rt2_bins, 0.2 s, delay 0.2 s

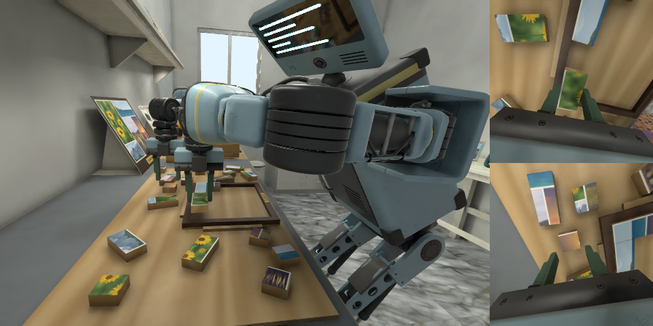R 626 -55 63, 0 0 -100, -100 6 0, 51. L 518 121 67, 0 0 -100, -100 -3 0, 38. Base. Camera 488 651 291, -15 -96 -25, -99 14 4

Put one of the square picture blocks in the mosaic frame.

0 128 128 128 128 128 128 136 128 128 128 128 128 128 186 128 128 128
